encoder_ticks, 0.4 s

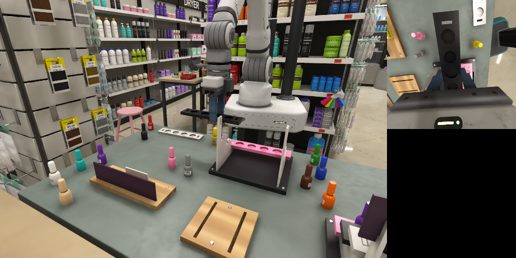R joints 14 14 125 0 41 89, 453 -102 157, 0 0 -100, -97 23 0, 44. Torso joints 487. Base. Camera 1072 13 366, -88 -27 -38, -29 96 -1
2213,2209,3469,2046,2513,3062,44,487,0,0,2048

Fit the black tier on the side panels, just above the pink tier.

2050,2188,3467,2051,2534,3202,34,487,0,0,2048
